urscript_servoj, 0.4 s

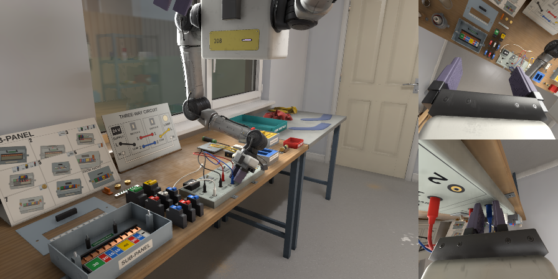R joints -2 2 -86 81 -33 -93 111, 129 49 851, 49 -26 -83, 39 92 -6, 20. L joints 104 35 -84 112 -76 72 4, 468 40 1447, 12 -43 -89, -96 -27 0, 94. Torso joints 768. Base. Camera 1057 553 1336, -79 -54 -29, -56 83 0
servoj([-0.0422, 0.0414, -1.5013, 1.4146, -0.5708, -1.6293, 1.9347]) # right
rq_move(201) # right
servoj([1.8114, 0.6109, -1.4719, 1.9530, -1.3260, 1.2480, 0.0729]) # left
rq_move(0) # left
set_torso([0.768])
set_base([0.000, 0.000, 0.0000])

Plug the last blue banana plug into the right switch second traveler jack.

servoj([-0.0552, 0.0440, -1.5037, 1.4600, -0.5767, -1.6631, 1.9168]) # right
rq_move(169) # right
servoj([1.8108, 0.6108, -1.4723, 1.9533, -1.3269, 1.2473, 0.0729]) # left
